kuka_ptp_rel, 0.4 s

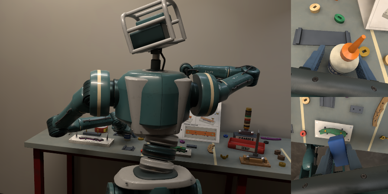R joints 114 63 -97 139 -72 91 -105, 292 -210 1027, 1 0 -100, 1 -100 0, 30. L joints 42 35 -71 109 18 -52 46, 497 31 829, 64 -42 -64, -54 -84 1, 64. Torso joints 383. Base. Camera -1063 243 1388, 96 -18 -21, -18 -98 5

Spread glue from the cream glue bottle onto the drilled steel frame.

R: GRIP(21.0)
L: PTP_REL {A1 0.10, A2 -0.11, A3 -0.02, A4 -0.13, A5 0.11, A6 0.01, A7 -0.10}
L: GRIP(36.8)
